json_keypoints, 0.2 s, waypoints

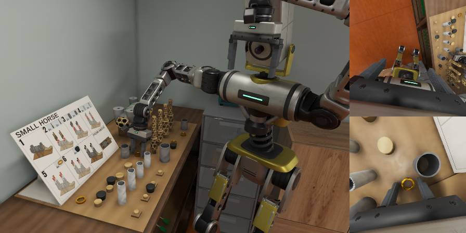R 287 -451 19, 17 4 -98, 24 -97 1, 50. L 274 56 512, 0 0 -100, 0 -100 0, 110. Base. Camera 886 366 648, -66 -64 -40, -70 71 3
{"right": {"points": [266.3, -455.8, 136.8, 278.4, -417.7, 18.4, 295.1, -485.2, 18.8]}, "left": {"points": [273.6, 56.1, 631.6, 273.6, -9.1, 511.7, 273.5, 120.9, 511.5]}, "base": [0.0, 0.0, 0.000]}

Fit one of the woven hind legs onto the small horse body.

{"right": {"points": [266.6, -456.7, 165.7, 278.8, -418.6, 47.4, 295.5, -486.1, 47.8]}, "left": {"points": [273.4, 56.2, 631.7, 273.4, -9.0, 511.8, 273.4, 121.0, 511.6]}}
